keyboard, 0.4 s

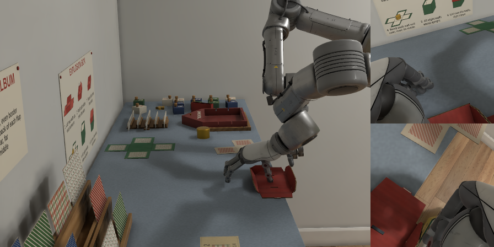R 309 559 1588, -3 81 -59, 3 59 80, 0, tips 22 47 87, 19 50 134, 7 47 80, -11 43 72. L 170 566 1508, -9 90 43, 99 12 -3, 104, tips 9 10 133, 25 -110 136, 7 -112 135, -11 -112 131. Base. Camera 591, -1 26 97, 100 3 0

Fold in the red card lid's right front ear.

R> a20 f3 s4 L> a1
